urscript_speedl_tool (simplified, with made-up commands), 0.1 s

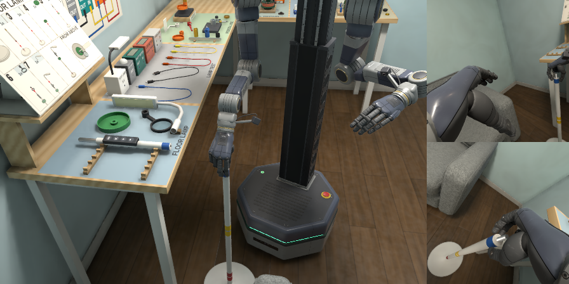R 5 845 961, 0 100 1, -30 1 -95, 28, tips 15 25 125, 24 68 126, 6 68 125, -10 41 65, -21 39 59. L 432 659 935, -63 77 -7, 54 50 68, 96, tips 15 12 123, 21 -106 124, 4 -106 125, -13 -107 122, -28 -104 102. Base. Camera 1604, -3 60 80, 100 5 0

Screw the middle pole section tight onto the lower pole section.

right: speedl(in_tool([0.000, 0.000, 0.000, 0.01, -0.02, -1.67]), a=5)
right: rq_move(180)
right: set_thumb([0.000, 0.000, 0.000])
right: set_index([0.000, 0.000, 0.000])
right: set_middle([0.000, 0.000, 0.000])
right: set_ring([0.000, 0.000, 0.000])
right: set_little([0.000, 0.000, 0.000])
left: speedl(in_tool([0.000, 0.000, 0.000, 0.00, 0.00, 0.00]), a=5)
left: rq_move(0)
left: set_thumb([0.000, 0.000, 0.000])
left: set_index([0.000, 0.000, 0.000])
left: set_middle([0.000, 0.000, 0.000])
left: set_ring([0.000, 0.000, 0.000])
left: set_little([0.000, 0.000, 0.000])
set_base([0.000, 0.000, 0.00])
